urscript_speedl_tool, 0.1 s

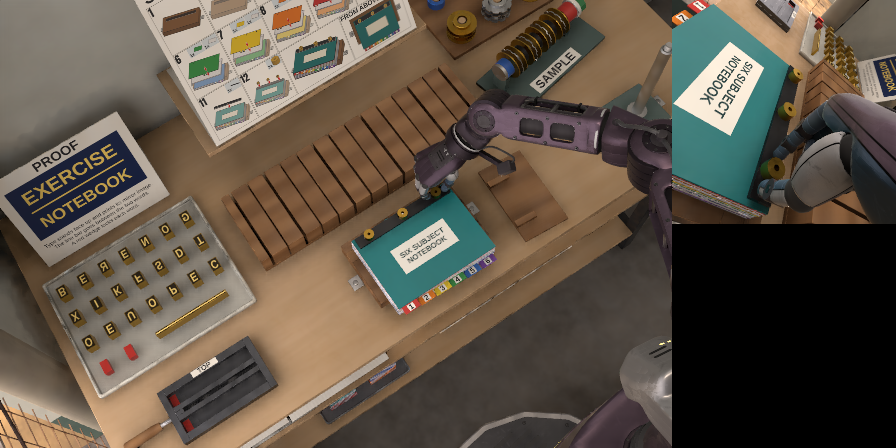R 56 1326 599, -1 100 -1, -92 -2 -39, 12, tips 12 21 105, 13 54 106, 6 38 59, -8 34 53, -18 33 47. Base. Camera 1413, -8 92 38, 100 9 0

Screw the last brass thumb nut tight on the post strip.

speedl(in_tool([0.000, 0.000, 0.000, 0.00, 0.00, 0.00]), a=5)
rq_move(232)
set_thumb([-0.036, 0.027, 0.000])
set_index([0.035, -0.028, 0.001])
set_middle([0.000, 0.000, 0.000])
set_ring([0.000, 0.000, 0.000])
set_little([0.000, 0.000, 0.000])
set_base([0.000, 0.000, 0.00])
